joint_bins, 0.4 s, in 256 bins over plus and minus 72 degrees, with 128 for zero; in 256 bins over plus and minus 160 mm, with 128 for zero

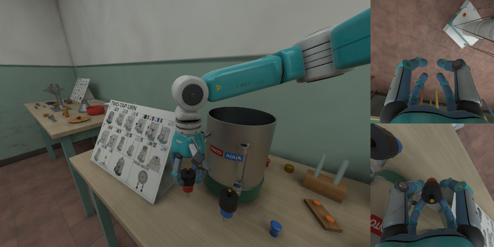R joints 64 52 -78 109 -106 77 -134, 407 -204 141, 0 0 -100, 91 42 0, 45, tips 0 -29 123, 29 0 123, 0 29 123, -29 0 123. L joints 60 88 -49 125 -80 92 -43, 354 354 332, 0 -1 -100, -10 -100 1, 30, tips 0 22 123, 22 0 123, 0 -22 123, -22 0 123. Torso joints 503. Base. Camera 156 -47 397, 80 -48 -35, -51 -86 0

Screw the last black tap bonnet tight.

130 128 125 128 129 126 95 90 128 128 128 128 128 128 128 128 128 128 128 128 128 128 128 128 128 128 128 61 128 128 128 128 128 128 128 128 128 128 128 128 128 128 128 128
